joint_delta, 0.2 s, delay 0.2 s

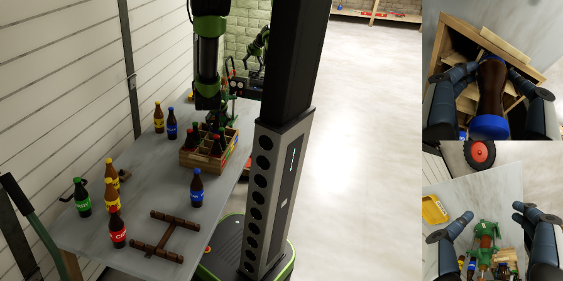R joints 52 15 82 36 -80 113, 446 -580 243, 0 0 -100, -97 -24 0, 68, tips 0 -43 145, 12 42 147, -12 42 147. L joints -45 3 75 40 -79 84, 307 -104 113, 1 1 -100, -68 -74 -2, 50, tips 0 34 145, 12 -33 146, -12 -34 146. Torso joints 837. Base. Camera -654 1040 1040, 54 -62 -56, -74 -67 2

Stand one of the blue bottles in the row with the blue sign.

R500500501500500500501t500500500i500500500m500500500 L500482587493446544519t500510500i500490500m500491500 B500500500
